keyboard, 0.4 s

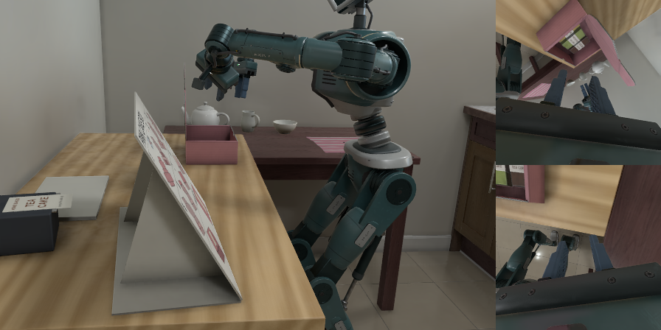R -19 242 1754, -12 97 -19, -47 12 87, 36. L -84 166 1268, -12 64 76, -70 -59 39, 36. Base. Camera 405, 1 28 96, 100 -3 0

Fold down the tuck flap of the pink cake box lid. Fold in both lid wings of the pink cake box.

R> a52 r5 s30 k8 q16 j1 L> a25 r4 w20 i13 q5 l13
